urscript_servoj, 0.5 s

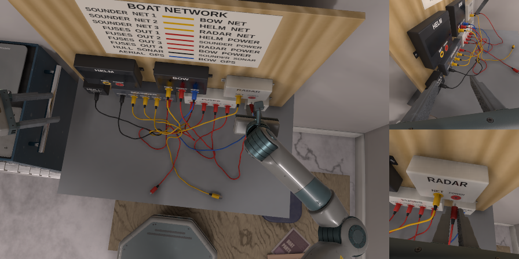R joints 61 45 -60 107 -136 82 53, 709 -271 222, 59 0 -80, 0 -100 0, 15. L joints 53 69 -53 90 -58 58 -59, 631 379 265, 37 -72 -58, -89 -45 0, 74. Torso joints 828. Base. Camera 394 -110 1271, 21 2 -98, 11 -99 0
servoj([1.0621, 0.7882, -1.0493, 1.8715, -2.3710, 1.4305, 0.9293]) # right
rq_move(226) # right
servoj([0.9215, 1.2032, -0.9186, 1.5679, -1.0181, 1.0163, -1.0216]) # left
rq_move(107) # left
set_torso([0.828])
set_base([0.000, 0.000, 0.0000])

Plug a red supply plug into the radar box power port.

servoj([1.0685, 0.7737, -1.0506, 1.8337, -2.3719, 1.4134, 0.9074]) # right
rq_move(255) # right
set_base([0.000, 0.000, -0.0001])
